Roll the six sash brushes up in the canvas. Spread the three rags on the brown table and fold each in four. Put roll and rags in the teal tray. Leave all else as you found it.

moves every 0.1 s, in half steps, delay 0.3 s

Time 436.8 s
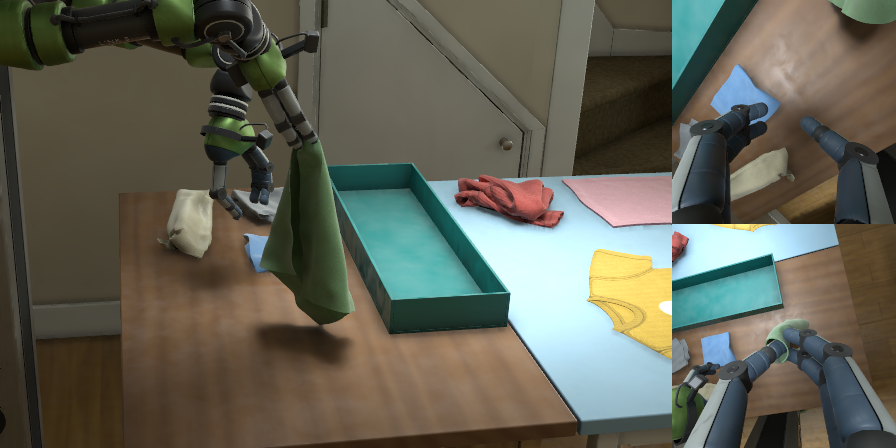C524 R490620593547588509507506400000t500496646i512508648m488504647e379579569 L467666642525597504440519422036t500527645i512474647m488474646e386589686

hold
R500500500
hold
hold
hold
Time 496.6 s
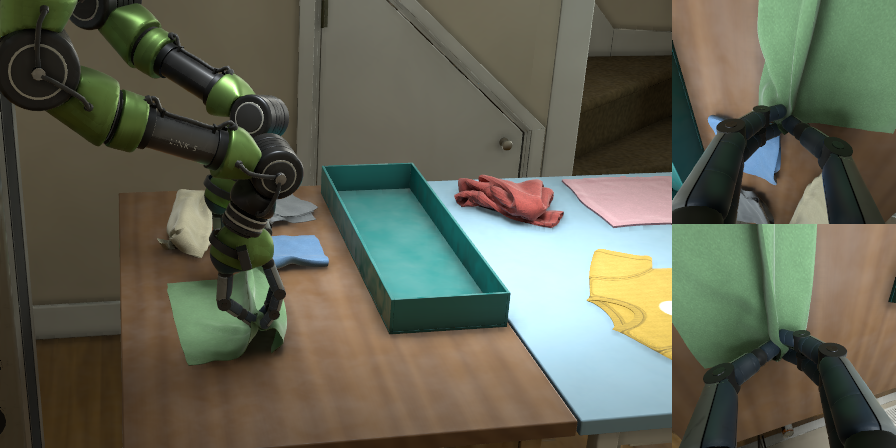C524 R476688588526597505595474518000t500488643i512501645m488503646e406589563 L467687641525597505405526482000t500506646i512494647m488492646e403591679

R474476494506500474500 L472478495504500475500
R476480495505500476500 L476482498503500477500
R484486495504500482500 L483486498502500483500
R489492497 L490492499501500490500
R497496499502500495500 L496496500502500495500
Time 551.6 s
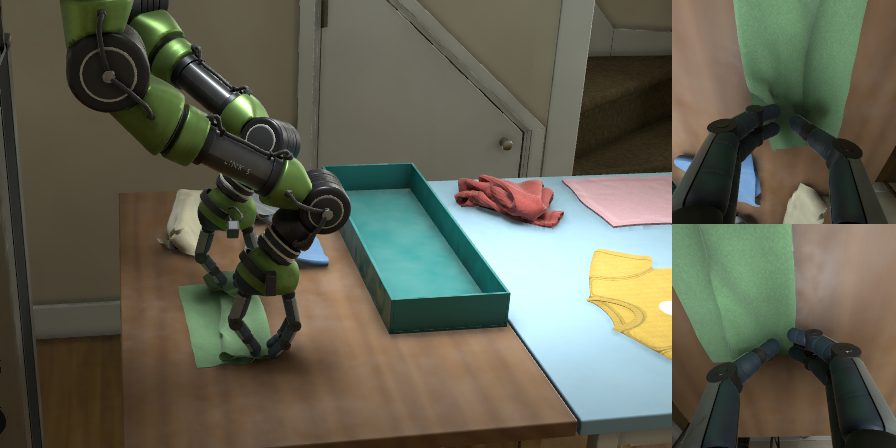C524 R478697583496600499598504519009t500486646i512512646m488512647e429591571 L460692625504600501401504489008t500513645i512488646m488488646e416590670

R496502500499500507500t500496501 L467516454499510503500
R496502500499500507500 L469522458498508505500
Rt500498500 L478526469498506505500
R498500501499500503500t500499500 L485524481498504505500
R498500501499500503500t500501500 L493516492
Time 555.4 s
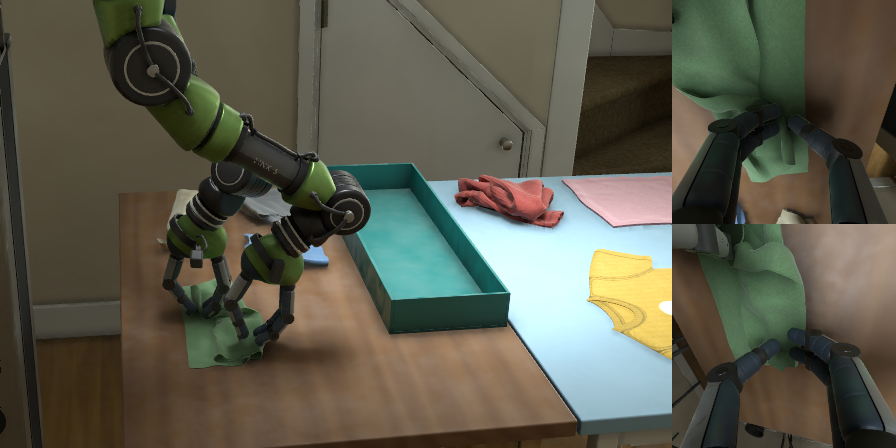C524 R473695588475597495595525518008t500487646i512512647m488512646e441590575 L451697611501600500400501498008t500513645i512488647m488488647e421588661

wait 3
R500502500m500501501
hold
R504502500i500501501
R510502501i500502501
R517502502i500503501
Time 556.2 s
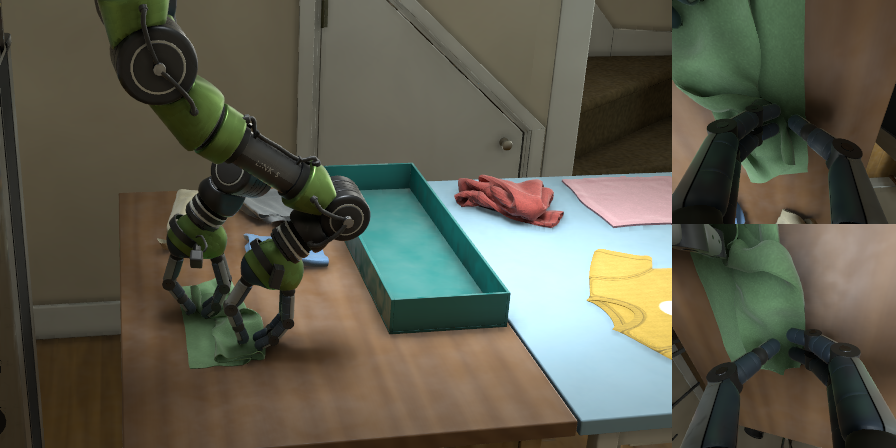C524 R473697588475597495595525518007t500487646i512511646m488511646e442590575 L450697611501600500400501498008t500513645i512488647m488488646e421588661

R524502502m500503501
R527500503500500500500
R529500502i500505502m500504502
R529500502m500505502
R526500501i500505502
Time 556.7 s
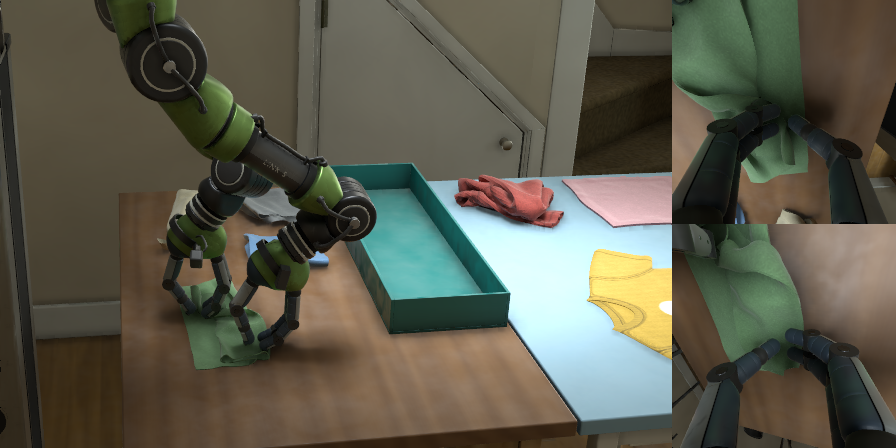C524 R477697588475597495595525518006t500487646i512510646m488510646e447589576 L450697611501600500400501498008t500513645i512488647m488488646e421588661

R527502503m500505502 Li500500501
R527502503i500505502m500505502
R530502504i500506502
R529502502m500506502 Li500501500
R523500501
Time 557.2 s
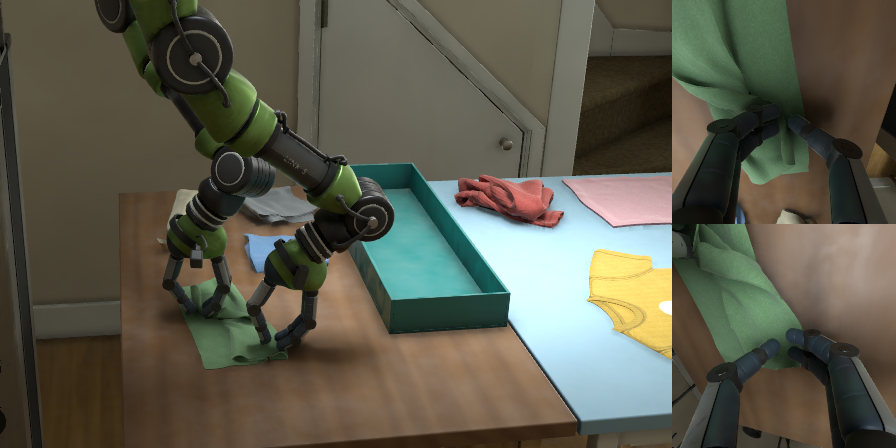C524 R483697589475597495595526518006t500487646i512510646m488510646e456586578 L450697611501600500400501498008t500513645i512488647m488488646e421588661

R519500501i500506502m500507502
Ri500506502m500508502
Ri500503501 Lm500495503
hold
Li500500499
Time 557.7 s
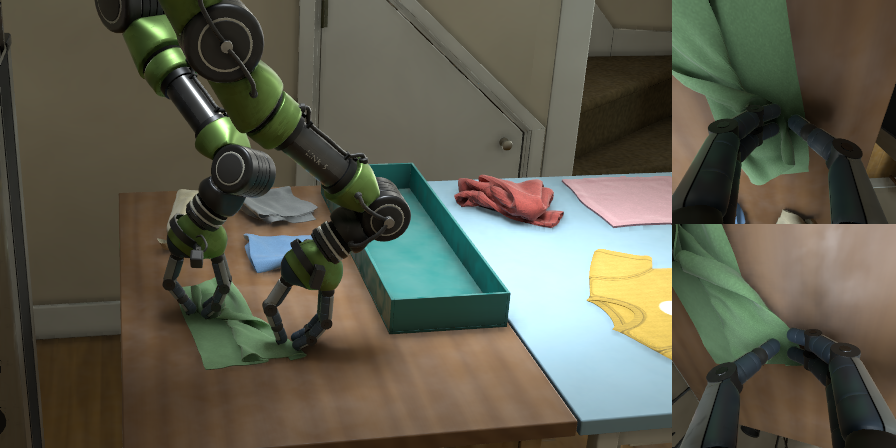C524 R488697589475597495595526518007t500487646i512513647m488510646e464583580 L451697611501600500400501498008t500513645i512488647m488488646e421588661

Rm500507503
hold
Lm500495502
Ri500502501 Lt500496500i500503500m500502501
Rm500508503 L497504504t500495500m500505500
L497502504t500495500i500504501m500505500
Lt500495500i500504501m500500499
Ri500501500 Lt500495500i500504500m500498500
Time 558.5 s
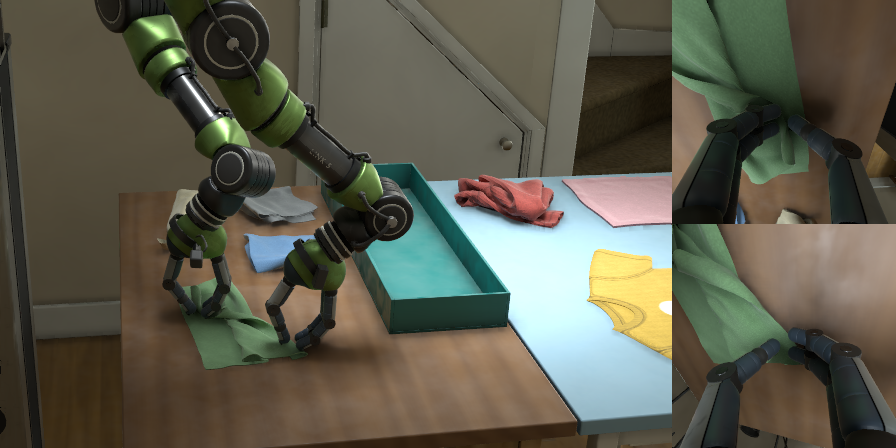C524 R488697589475597495595526518008t500487646i512513647m488511646e464582580 L451697611501600500400501498005t500511645i512489646m488489647e421588661

Lt500495500i500506500m500498500
Rm500509503 Lt500495500i500506500
Ri500501500 Li500506499
Ri500499500 Lt500497498i500504498m500502499
Lt500492496i500508496m500506498
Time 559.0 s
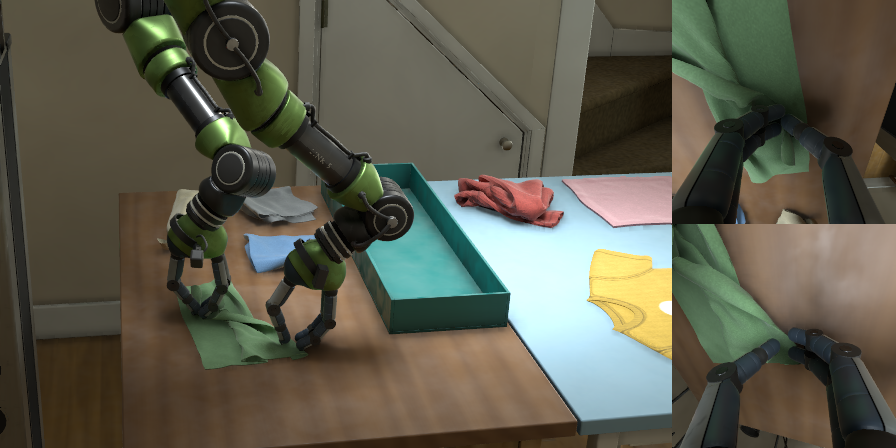C524 R489697589475597495595526518008t500487646i512513647m488511646e464582580 L451697611501600500400501498000t500504646i512493647m488490646e421588661

Lt500488493i500512494m500510496
Lt500487493i500513494m500510496
Li500512495
Rm500510503 Lm500507497
L498496501
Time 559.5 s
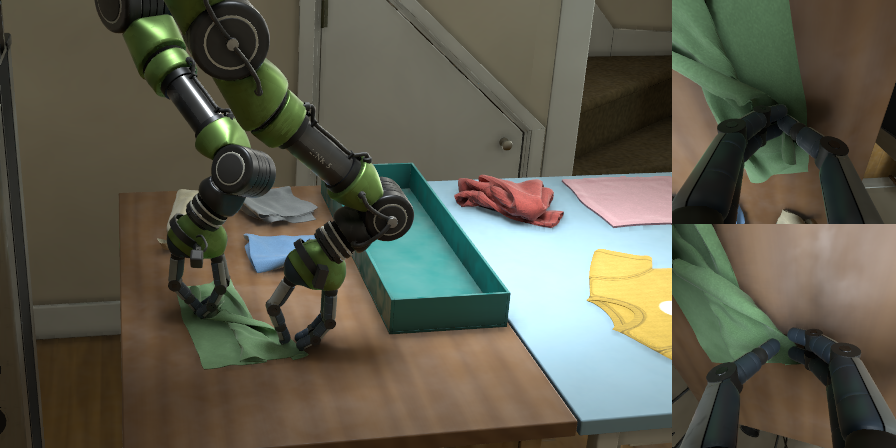C524 R489697589475597495595526518008t500487646i512512647m488511646e464582580 L451697612500600500400500498000t500500644i512495647m488494645e421589661

L498486501
L498476501
L501468502499500498500
L506464506500500496500
L512462509502498495500
L512468509502496495500
L507480505t500496497i500507497m500504499
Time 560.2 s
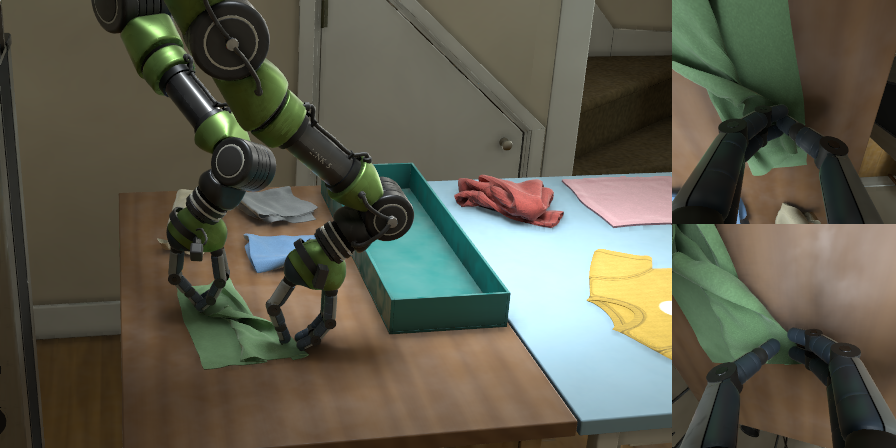C524 R489697589475597495595526518008t500487646i512512647m488512646e464582580 L451693612501600500400501498000t500500644i512496647m488494645e417590665

hold
Lt500495497
Lt500497498i500505497m500502499
Lt500501500i500502499m500499500
Lt500499500
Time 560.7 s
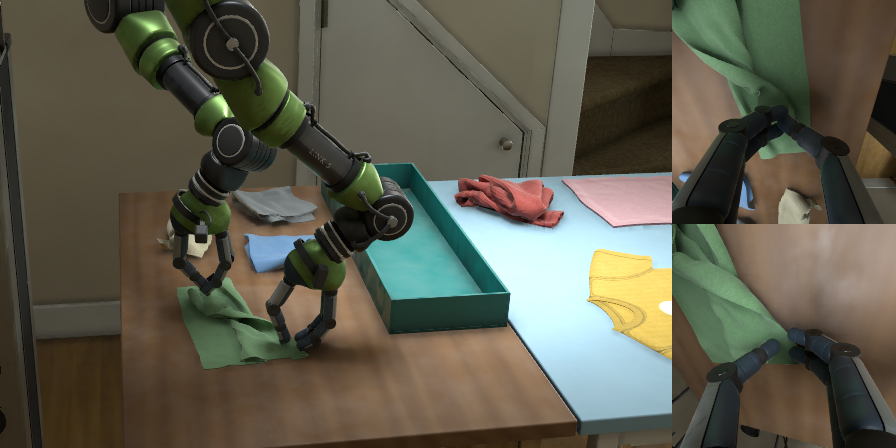C524 R489697589475597495595526518008t500487646i512512647m488512646e464582580 L453688613504600501400504496000t500502644i512496647m488494645e415590668

L496498505501500497500t500502500i500500499m500498501
L493496513502498495500t500510501i500491500m500492501
Rm500510504 L489492522501494490500t500520501i500482500m500485501
L485488534502492483500t500521501i500480501m500484501
L481488543502490478500t500513500i500487500
L478492547501488474500t500506500m500494500
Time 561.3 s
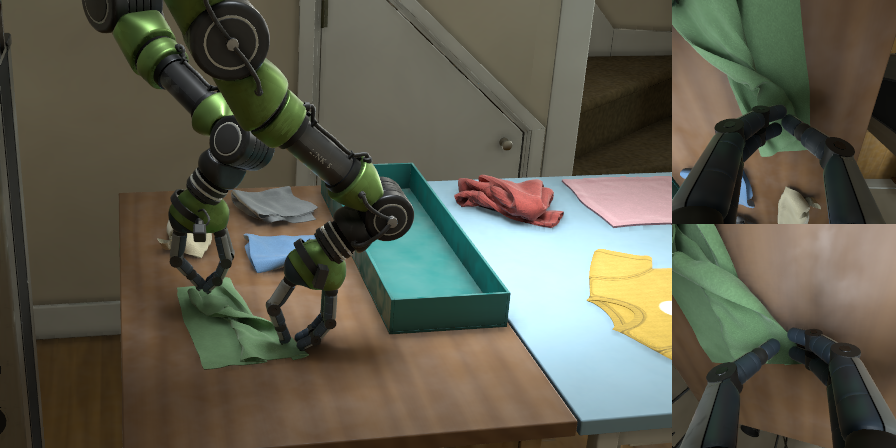C524 R489697589475597495595526518008t500487646i512512647m488512646e464582580 L452687615506600501400506495008t500513645i512488646m488486646e413591670

L480496546503488473500i500498500
L480502546503488473500
L481512543503490473500
Rm500510503 L483522539502490476500
L486528528501494481500
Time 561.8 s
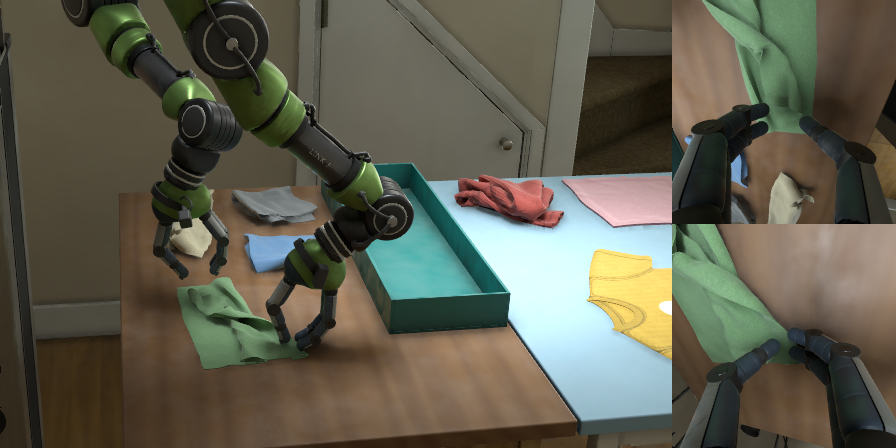C524 R489696589475597495595525518008t500487646i512512647m488512647e464582580 L448686625525597505404525487033t500526646i512475647m488475647e400591684

L491528517500496488500
L493522508
hold
hold
hold
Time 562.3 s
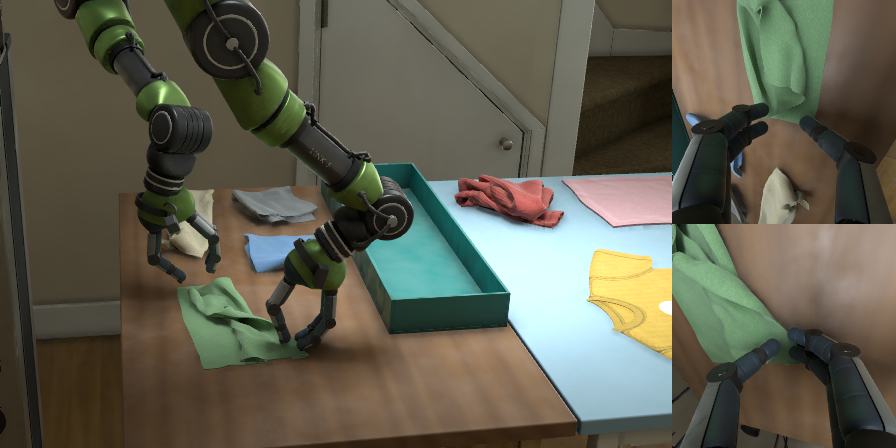C524 R489697589475597495595525518008t500487646i512512647m488512647e464582580 L446691631537593507409537482034t500526646i512475647m488475647e396590689

L498508501
R497502499501500497500m500511503 L498516501
R497504499504500486500 L498520501
R495506498505500476500 L498520501
R492504498504500479500m500511503
R495502498 L499506498
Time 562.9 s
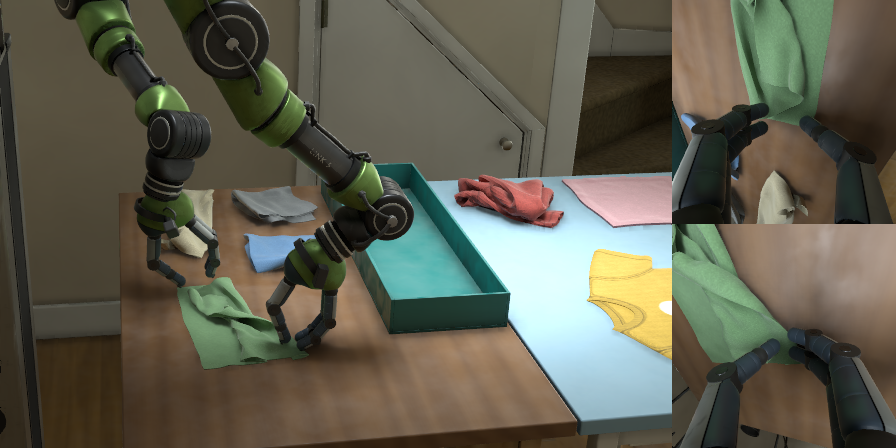C524 R489697589476597495595525518008t500487646i512512647m488512647e461584579 L446693631537593507409537482034t500526646i512475647m488475647e397590689

R501504497502500495500
R508504493
R514504488503500496500m500509503 Lt500503501
R518504483502500495500m500508503 Lt500504501
R520504482502500495500 L500502500
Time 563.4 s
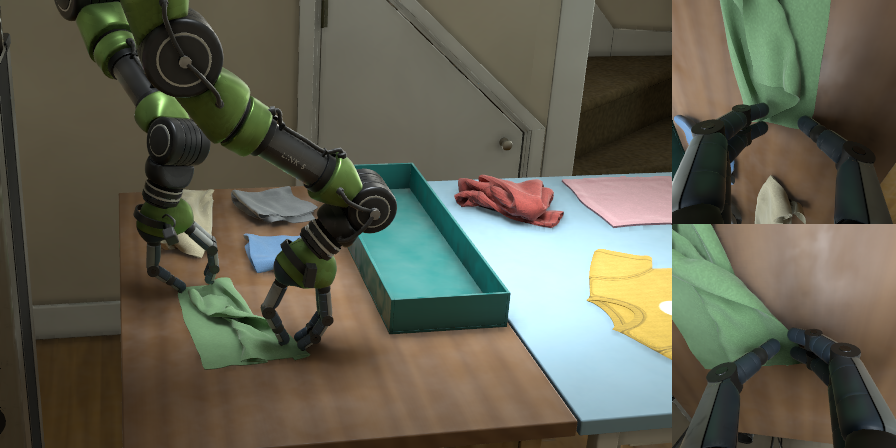C524 R488697589487599497597514518009t500487646i512512647m488514647e450588576 L446695631537593507409537482031t500524645i512475647m488475647e397591688

R519504480502500495500 Lt500504501
R520504482502500495500m500508503 Lt500505501
R519504480502500495500
R521504481502498495500m500507503
R519504480502498495500 Lt500506501
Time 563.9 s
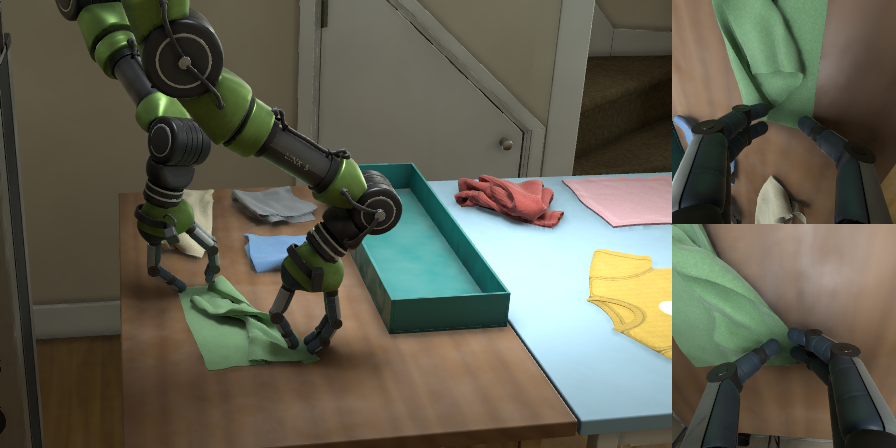C524 R492697586490599498598510518009t500487646i512512647m488513646e451588576 L446695631536593507409537482032t500524645i512475647m488475647e397591688

R516504484502500495500
R511504487 Lt500506502
R507504492
R502504495499500498500 Lt500506502
hold
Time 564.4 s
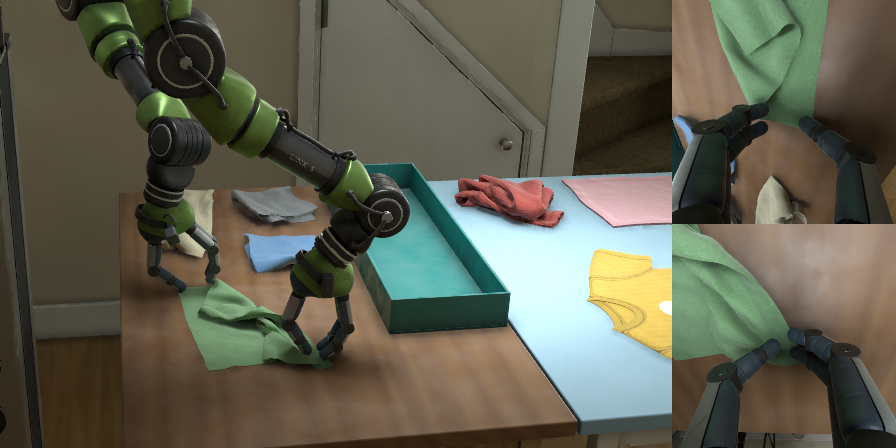C524 R497697582494600499598506519008t500487646i512512647m488513646e452587574 L446695631536593507409537482033t500525645i512475647m488475647e397591688

Lt500507502
hold
R499502498t500496500i500503500m500510503 Lt500501501i500504500m500504500
R499494498t500489500i500509500m500517503 L498504501500500500500t500497499i500503499m500503499
R497482499t500489500m500519503 L500504500499500503500t500491497i500507498m500507498
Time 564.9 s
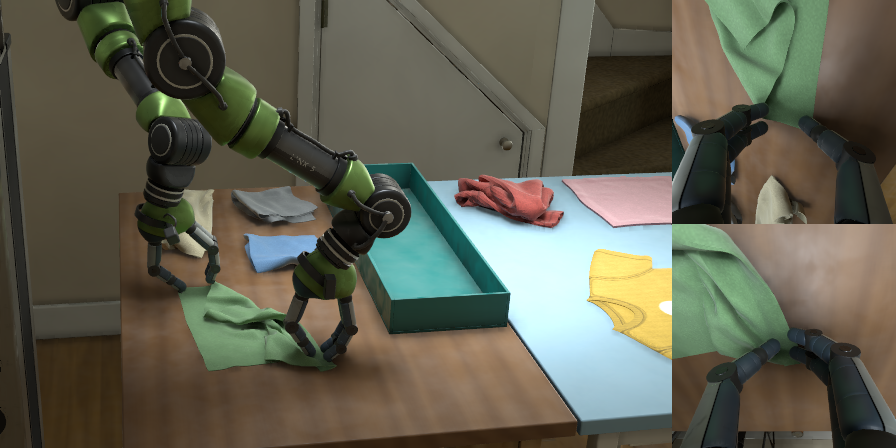C524 R498697582496600499598505519008t500487646i512512647m488513647e452587574 L446695631536593507409537482033t500525645i512475647m488475647e397591688

R496470500t500494500m500517502 L500504500498502505500t500486496i500510497m500510497
R493460499501500497500t500499500m500504499 L499502498498504508500t500489497
R485464497502498495500m500494498 L497500499499504510500t500506503i500497502m500497502
R475472496m500491498 L497500499500504512500
R459480493502496495500 L497500499500504512500t500509503i500494502
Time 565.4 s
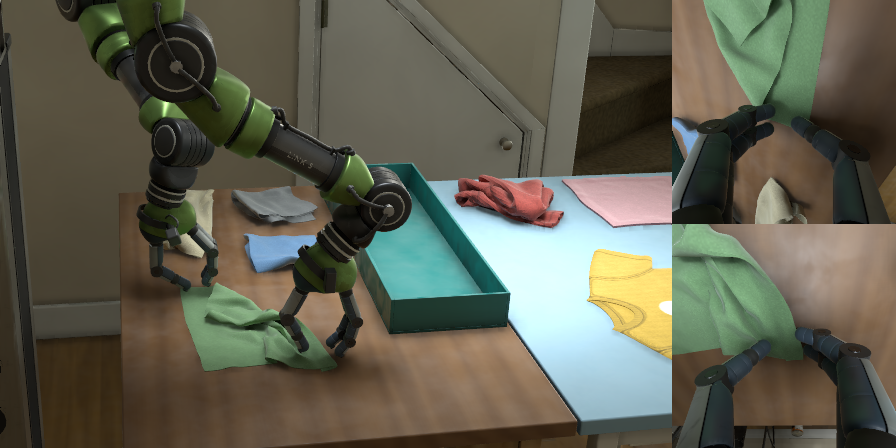C524 R498693581496600499598504519032t500477646i512521647m488531649e447589573 L446696631533594506407534483010t500512642i512485644m488485644e398591687

R460486495m500496499
L500502500500502504500
R490496499 Lt500503500
hold
hold
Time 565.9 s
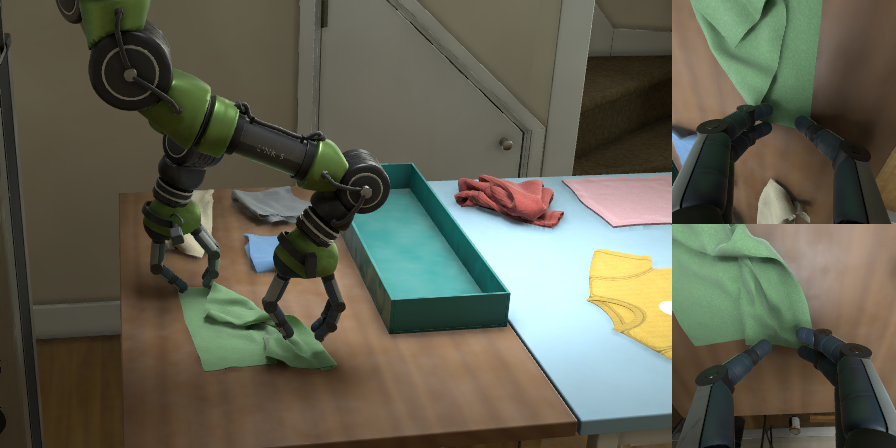C524 R491688580499600500598501521027t500478646i512521647m488522647e434591571 L446696631527596505405527485024t500521645i512479647m488479647e399591685

R486496499499498498500 L500500500499500503500t500503501
R470494496501496497500 L500500500500502504500
R450492494501496497500 L500502500499502507500
R437492490501494497500 L497502499499502510500
R430494489500494496500 L500504500498502513500
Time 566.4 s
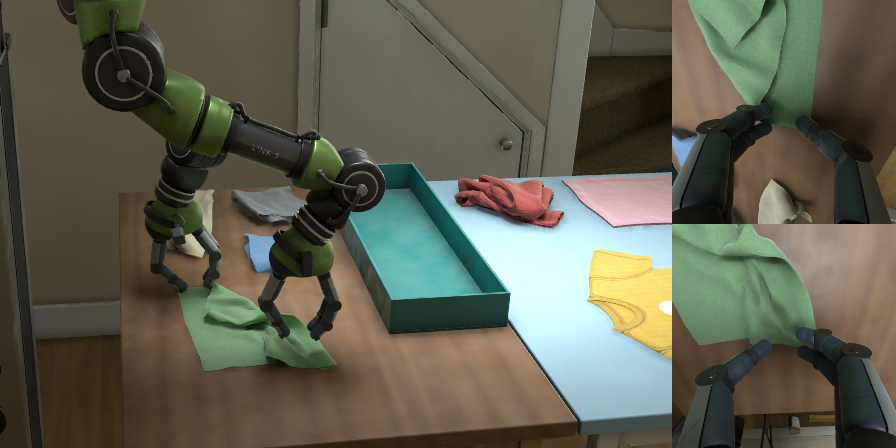C524 R489688580500600500598500522027t500478646i512521647m488521647e431591571 L446696631525597504404525486025t500522645i512479647m488479647e399591684

R427498488500492496500 L500504500498502513500
R428502490501492497500 L502504499498502513500t500503501
R430508489500494500500 L500504500498504513500
R434518489501494502500 L502504499498504513500
R440528490499496503500 L500504500498502513500
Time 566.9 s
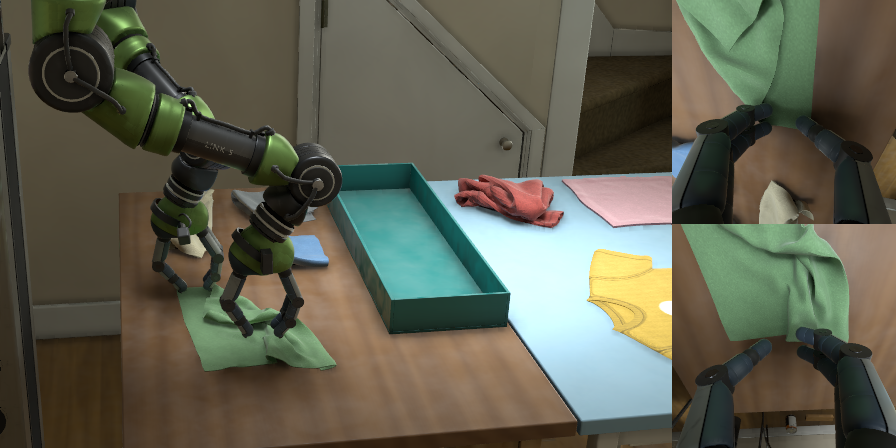C524 R476687578502600500596498526027t500478646i512521647m488521647e418591568 L446696631517598503402517487025t500522645i512479647m488479647e401591682

R455534493499496503500 L500504500499502510500
R473532497499498503500 L500504500499502507500
R487522498 L500504500
hold
hold
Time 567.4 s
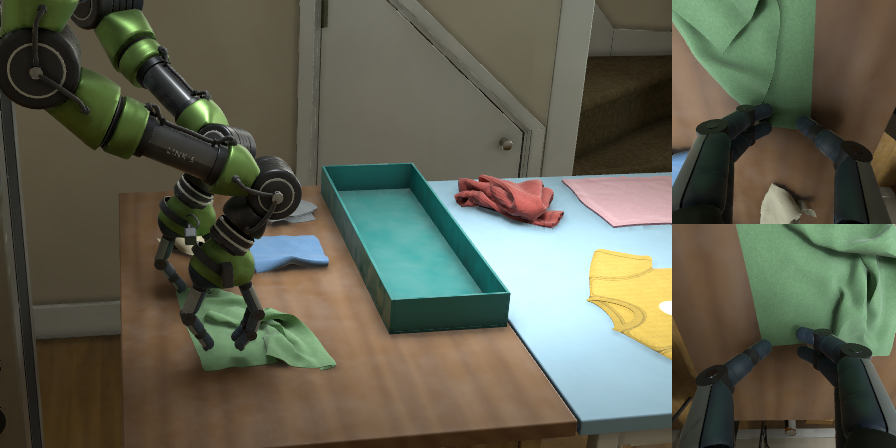C524 R463693576501600500595499530027t500478646i512521647m488521647e408590566 L446697631507600501401507489025t500522645i512479647m488479647e405591678

hold
R498508501 L498504501499500503500
R498514501 L497504499499500507500
R498518501 L497506499498500508500
R500516500 L497506499498500508500
R498512501 L498506501
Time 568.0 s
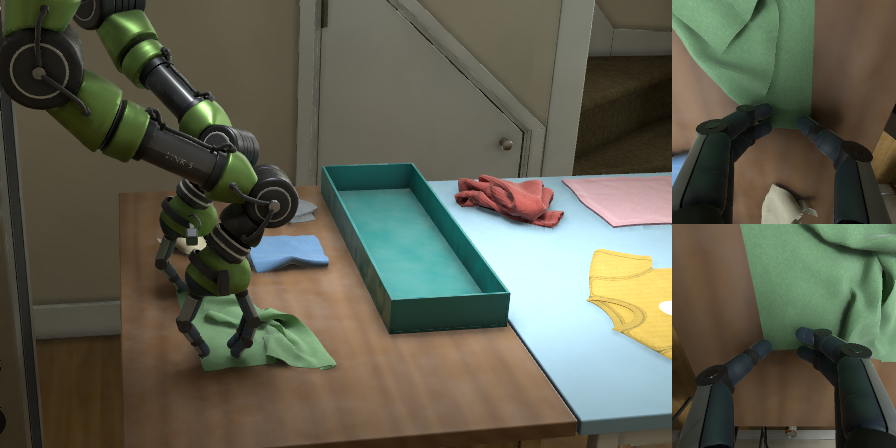C524 R462695576500600500595500530027t500478646i512521647m488521647e410590566 L446697631505600501401505490025t500522645i512479647m488479647e407591677

R498506501
R497504499 Lt500503502
hold
hold
Lt500504501
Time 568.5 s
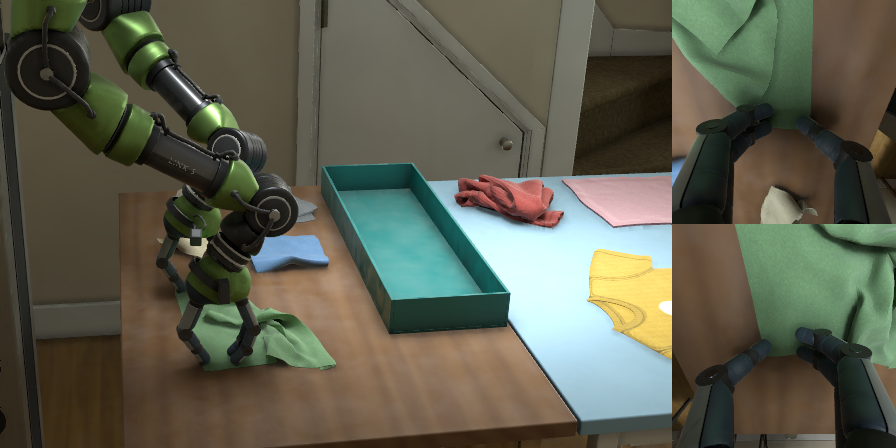C524 R462697576501600500595499530026t500478646i512521647m488521646e411590567 L446697630501600500401501490025t500522645i512479647m488479647e408591675

hold
Rt500504500i500496500m500496500 Lt500497501i500504500m500504500
Rt500505500i500495500 Lt500495500i500505500m500505500
Rt500505500i500495500m500496500 Lt500494500i500505500m500505500
Rt500505500i500495500m500496500 Lt500494500i500505500m500506500
Rt500505500i500495500m500496500 Lt500494500i500505500m500505500
Rt500505500i500495500m500496500 Lt500495500i500505500m500505500
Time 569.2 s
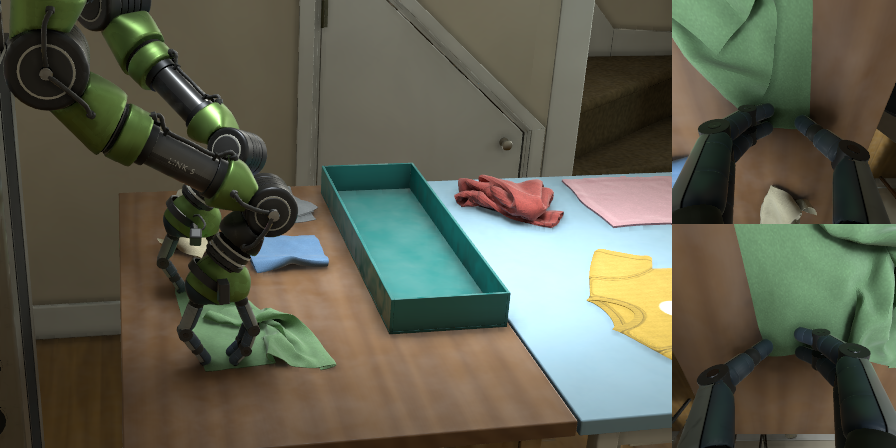C524 R462697576501600500595499530020t500481646i512518647m488518646e411590567 L446697630500600500401500490019t500519646i512483647m488482647e408591675

Rt500505500i500495500m500496500 Lt500495500i500505500m500505500
Rt500505500i500495500m500496500 Lt500495500i500505500m500505500
R500504500500500500500t500505500i500495500m500496500 Lt500496500i500505500m500505500
Rt500506500i500495500m500496501 Lt500496500i500505500m500505500
Rt500506500i500495500m500496501 Lt500496500i500506500m500505500
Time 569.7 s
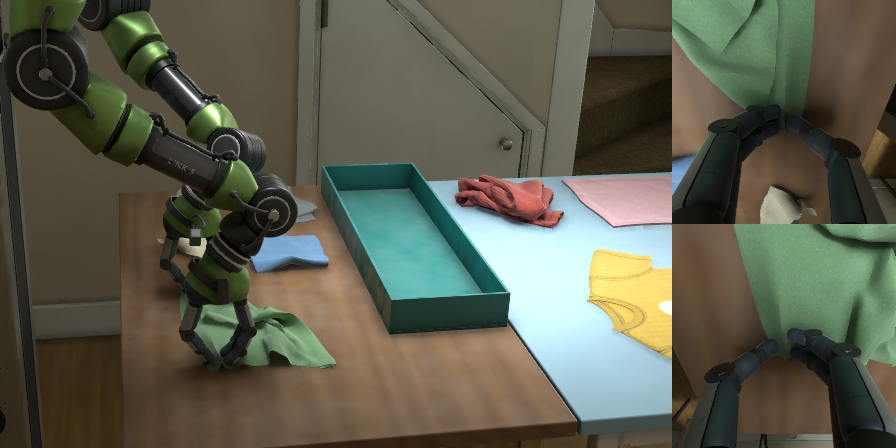C524 R462697576500600500595500530008t500487646i512511646m488512646e411590567 L446697630501600500401501490003t500510645i512490647m488489647e408591675

Rt500506500i500495500m500496500 Lt500501500i500506499m500505500
Rt500507499i500494500m500495500 Li500502499m500506500
Rt500502499m500494500 Lt500496498i500504498m500503498
Ri500498499m500493499 Lt500491497i500507497m500506497
R498506501t500506498i500496499m500497499 Lt500486494i500511495m500509495
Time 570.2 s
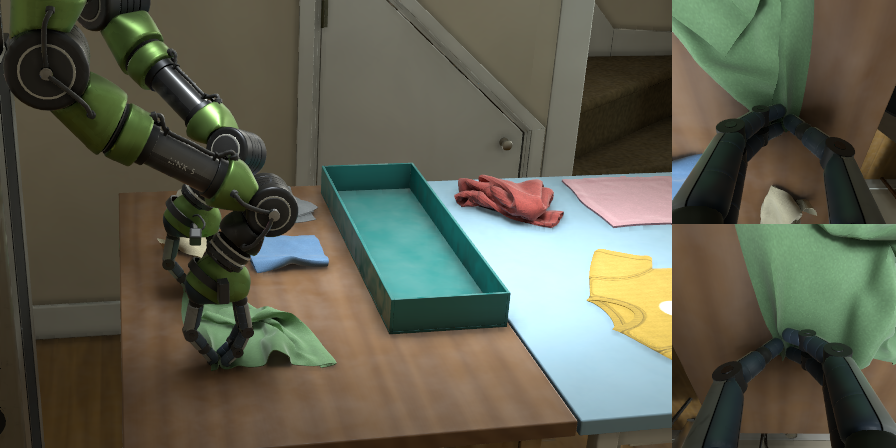C524 R462697576500600500595500530000t500491647i512506648m488508647e411590567 L446697630501600499401501490000t500509646i512494647m488495647e408591676

Rt500511496i500493497m500495497 Lt500486494i500512495m500510495
Rt500516493i500489495m500491495
Rt500518492i500487494m500488495 Li500511495
Rm500488495
Rt500517492
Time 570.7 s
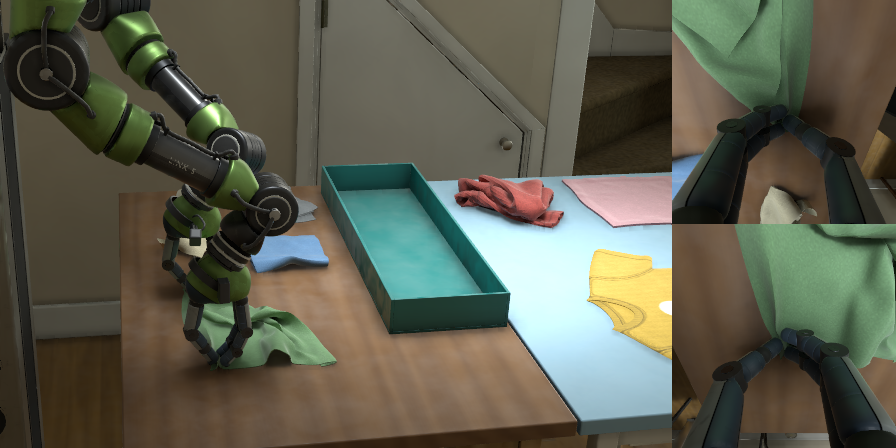C524 R462697576500600500595500530000t500490647i512505648m488506647e411590567 L446697630501600500401501490000t500507645i512495647m488495646e408591676

Lt500487494
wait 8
R500494500 L499494503502496499500
R500482500501500497500 L499482503503494496500
R501464502502502492500m500490495 L503464501502492492500
R501450502503502489500 L504450500501490490500
R501444502504502486500 L505442502502490487500
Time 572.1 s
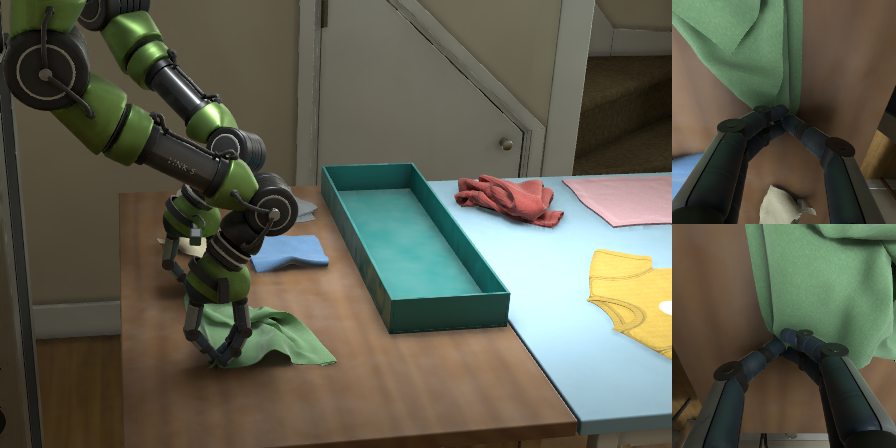C524 R462696576500600500595500530000t500492646i512504647m488504647e410590566 L446696631501600500401501488000t500507645i512495647m488495646e407591676

R505442502504502486500 L506440503503492485500
R508442502503502485500 L511440503502492483500
R511446503503504485500 L514446504503494485500
R505462502503502489500 L511462503501496490500
L505482502502498495500
